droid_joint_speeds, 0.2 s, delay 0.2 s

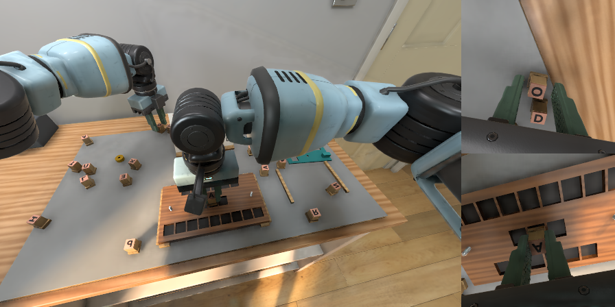R joints 128 7 -90 103 95 -89 -95, 409 44 876, 0 0 -100, -19 98 0, 17. L joints 134 16 -122 40 -61 82 84, 698 252 862, -1 0 -100, 91 -40 -1, 34. Torso joints 324. Base. Head 0 47. Camera 220 0 1224, 68 0 -73, 0 -100 0

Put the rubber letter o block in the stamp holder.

[-0.03, 0.00, -0.02, 0.01, -0.04, 0.02, 0.00, 1.00, -0.01, -0.01, 0.00, -0.03, 0.00, 0.00, -0.01, 1.00, 0.000, 0.000, 0.000, 0.00, 0.00, 0.00]
